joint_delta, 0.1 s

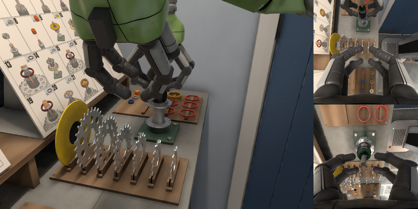R joints -18 -2 55 55 128 138 -33, 513 -54 114, 0 0 -100, -100 1 0, 39, tips 18 -29 131, 18 26 131, -18 24 131, -18 -25 130. L joints 9 -20 90 34 83 -135 51, 497 129 190, 0 -53 -85, -100 0 0, 12, tips 18 14 147, 18 -14 146, -18 -14 146, -18 14 146. Torso joints 786. Base. Camera 397 435 300, 22 -89 -41, -97 -24 2

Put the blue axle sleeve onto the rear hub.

R503500514493490514488501t500501500i500501500m500502500r500498500 Lt500500500i500500500m500500500r500500500 B500500500
